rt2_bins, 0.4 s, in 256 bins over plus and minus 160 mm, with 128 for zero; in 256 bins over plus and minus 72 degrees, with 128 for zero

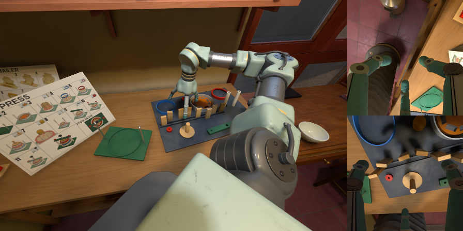R 361 -468 155, 6 3 -100, -98 -20 -6, 142, tips 0 -82 147, 71 41 147, -71 41 146. L 472 294 218, 0 0 -100, 98 18 0, 60, tips 0 38 147, 33 -19 147, -33 -19 146. Base. Head -49 46. Camera 77 -61 585, 45 -52 -72, -76 -65 0

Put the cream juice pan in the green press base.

0 129 63 127 128 130 113 0 128 128 128 128 128 128 128 128 128 128 128 128 128 128 128 147 128 128 128 128 128 128 128 128 128 128 128 128 128 128
